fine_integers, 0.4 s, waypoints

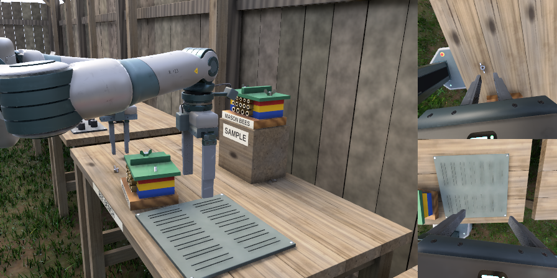R 538 -468 178, 0 0 -100, 0 -100 0, 128. L 434 111 81, 0 0 -100, 100 4 0, 36. Base. Camera 289 -1192 495, 34 90 -28, 94 -35 2
53757,-46850,17814,31408,3,-2,12800,43429,11147,8104,21746,22618,-7,3577,0,0,0

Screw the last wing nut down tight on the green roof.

53768,-46862,17796,31402,2,-5,12800,41695,12642,3533,18624,25267,17,3577,0,-4,4
